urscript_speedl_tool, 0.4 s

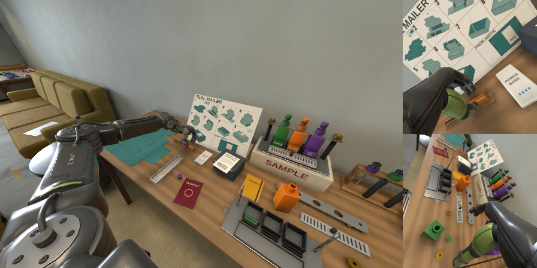R 538 302 -2, 0 100 0, -47 0 88, 96, tips 15 -12 123, 23 106 124, 6 106 125, -10 40 66, -21 39 60. L -64 474 606, 6 100 7, -66 9 -74, 22, tips 15 -28 124, 24 -66 125, 6 -65 125, -10 -40 66, -21 -39 60. Base. Head 34 35. Camera 543, 0 57 82, 100 0 0

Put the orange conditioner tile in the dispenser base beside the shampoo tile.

speedl(in_tool([0.000, 0.000, 0.000, 0.00, 0.00, 0.00]), a=5) # right
rq_move(0) # right
set_thumb([0.000, 0.000, 0.000]) # right
set_index([0.000, 0.000, 0.000]) # right
set_middle([0.000, 0.000, 0.000]) # right
set_ring([0.000, 0.000, 0.000]) # right
set_little([0.000, 0.000, 0.000]) # right
speedl(in_tool([0.000, 0.000, 0.051, 0.00, 0.00, -0.02]), a=5) # left
rq_move(233) # left
set_thumb([0.000, -0.006, 0.000]) # left
set_index([0.000, 0.010, 0.000]) # left
set_middle([0.000, 0.012, 0.000]) # left
set_ring([0.000, 0.000, 0.000]) # left
set_little([0.000, 0.000, 0.000]) # left
set_base([0.000, 0.000, 0.000])
set_head([0.00, 0.00])
